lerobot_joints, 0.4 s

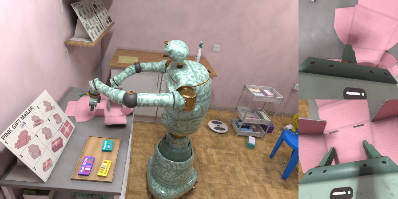R joints 82 35 -85 96 113 -75 -18, 498 -64 18, -4 47 -88, 100 10 0, 86. L joints 98 5 -93 52 114 -85 76, 653 21 74, 18 -16 -97, 7 -98 17, 0. Torso joints 272. Base. Camera 420 1192 877, -11 -85 -51, -99 7 10
{"right_j1.pos": 81.8, "right_j2.pos": 35.1, "right_j3.pos": -84.6, "right_j4.pos": 96.0, "right_j5.pos": 113.0, "right_j6.pos": -75.0, "right_j7.pos": -18.5, "right_grip.pos": 79, "left_j1.pos": 97.9, "left_j2.pos": 5.4, "left_j3.pos": -93.3, "left_j4.pos": 51.7, "left_j5.pos": 113.8, "left_j6.pos": -85.4, "left_j7.pos": 76.4, "left_grip.pos": 0, "t1.pos": 272.4, "forward.pos": 0.0, "left.pos": 0.0, "turn_left.pos": 0.0}

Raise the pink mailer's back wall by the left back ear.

{"right_j1.pos": 80.9, "right_j2.pos": 34.7, "right_j3.pos": -85.0, "right_j4.pos": 95.2, "right_j5.pos": 111.9, "right_j6.pos": -74.6, "right_j7.pos": -19.1, "right_grip.pos": 79, "left_j1.pos": 94.6, "left_j2.pos": 6.3, "left_j3.pos": -94.6, "left_j4.pos": 54.6, "left_j5.pos": 108.5, "left_j6.pos": -80.7, "left_j7.pos": 77.3, "left_grip.pos": 0, "t1.pos": 271.8, "forward.pos": 0.1, "left.pos": 0.2, "turn_left.pos": 0.0}
